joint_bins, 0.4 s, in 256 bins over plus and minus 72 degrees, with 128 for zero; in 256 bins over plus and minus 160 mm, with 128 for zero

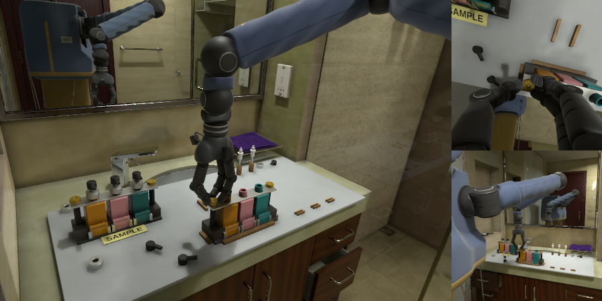R joints 111 37 -124 113 -65 7 -109, 702 -215 944, 0 -1 -100, 2 -100 1, 14, tips 0 -19 177, 15 16 178, -15 19 179. Torso joints 733. Base. Camera 192 242 1348, 67 -65 -37, -68 -73 6

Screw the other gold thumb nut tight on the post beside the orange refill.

125 129 133 127 124 127 194 18 128 128 127 128 129 129 128 127 128 128 128 128 128
